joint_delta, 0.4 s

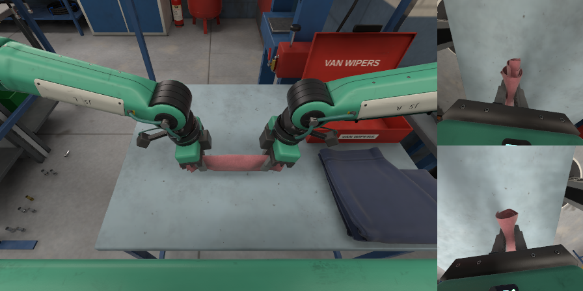R joints 107 45 -113 132 -88 62 -6, 421 -122 122, 2 21 -98, -100 -1 -2, 18. L joints 104 32 -109 127 -90 61 4, 421 42 120, 2 -22 -98, 100 0 2, 16. Torso joints 609. Base. Head 0 52. Camera 130 0 572, 61 0 -79, 0 -100 0

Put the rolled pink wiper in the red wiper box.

R510567483488494504426497 L497434508446486493519499 T501 B500500500
